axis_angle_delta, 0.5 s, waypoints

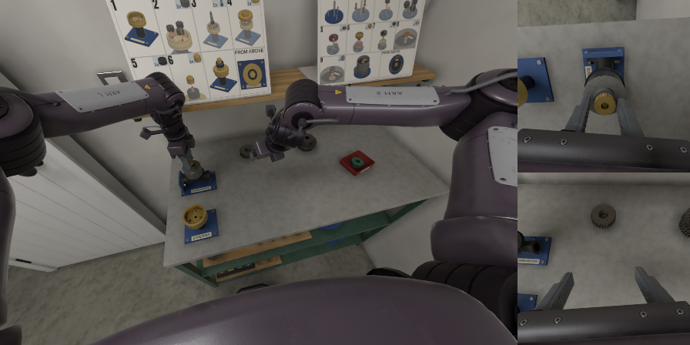R 543 -129 1070, 52 9 -85, 18 -98 0, 88. L 621 152 1011, 0 0 -100, 100 -9 0, 38. Base. Head -12 51. Camera 132 -17 1497, 61 -13 -78, -21 -98 0

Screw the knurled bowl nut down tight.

right position: 0.1 0.0 0.0
left position: 0.1 0.1 0.0; rotation: 0.00 0.00 1.00 62.7
base: 0.0 0.0 0.0
head: 0.1 0.0
